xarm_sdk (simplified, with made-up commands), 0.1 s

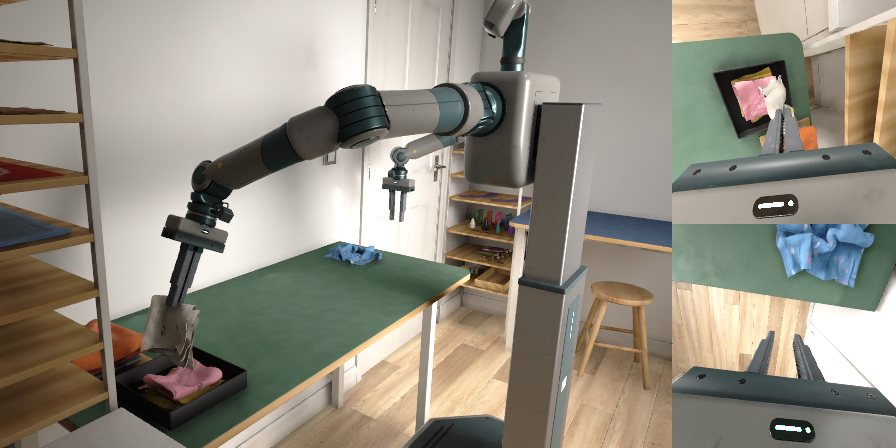R 612 -379 909, 0 0 -100, 100 2 0, 35. L 394 868 984, 1 41 -91, 3 91 41, 4. Base. Camera -464 1469 1396, 58 -78 -24, -80 -61 2
right.set_servo_cartesian([612.0, -379.4, 908.8, -179.9, -0.1, 90.9])
right.set_gripper_position(234)
left.set_servo_cartesian([393.9, 868.2, 984.3, 155.6, -0.1, 178.3])
left.set_gripper_position(24)
base.move(0.0, 0.0, 0.0)

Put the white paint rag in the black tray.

right.set_servo_cartesian([612.0, -379.4, 908.9, -179.9, -0.2, 90.9])
left.set_servo_cartesian([391.9, 908.4, 977.4, 154.3, 0.1, 180.3])
left.set_gripper_position(38)
base.move(0.0, 0.2, 0.0)
